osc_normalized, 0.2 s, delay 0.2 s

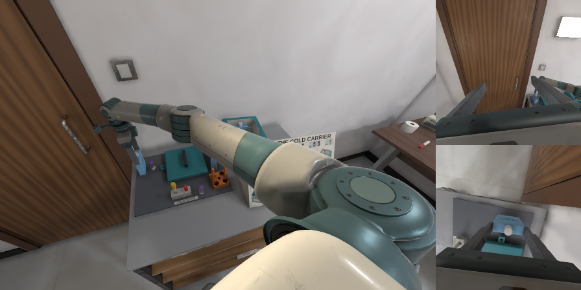R 799 -105 959, 0 -1 -100, 94 -35 0, 87. L 437 474 1554, 89 -36 -27, -32 -93 20, 128. Base. Head -40 44. Camera 120 -49 1570, 55 -46 -70, -64 -77 0

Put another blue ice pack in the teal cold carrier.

[-0.085, -0.234, 0.147, 0.002, 0.000, -0.029, -0.21, 0.000, 0.000, 0.000, 0.000, 0.000, 0.000, -1.00, 0.000, 0.000, 0.000, 0.000, 0.000]
